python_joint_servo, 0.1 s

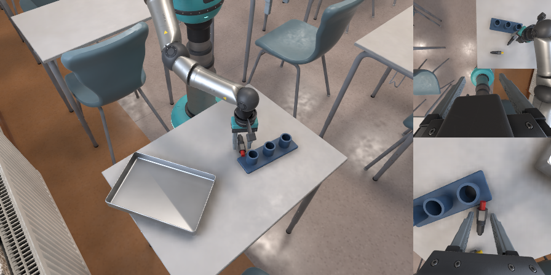R joints 60 25 -57 52 58 -87 -125, 527 -213 789, 1 1 -100, -58 -82 -1, 39. L joints 128 17 -99 80 -55 99 -111, 390 13 1169, 0 0 -100, 11 -99 0, 80. Torso joints 226. Camera 932 -670 1626, -49 36 -80, 62 79 -2
right.servo_j([1.047, 0.443, -0.995, 0.911, 1.011, -1.512, -2.186])
right.gripper.move(0.039)
left.servo_j([2.230, 0.296, -1.728, 1.399, -0.960, 1.720, -1.932])
left.gripper.move(0.080)
torso.move(0.226)

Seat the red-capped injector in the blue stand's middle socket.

right.servo_j([1.027, 0.436, -0.994, 0.891, 1.006, -1.476, -2.197])
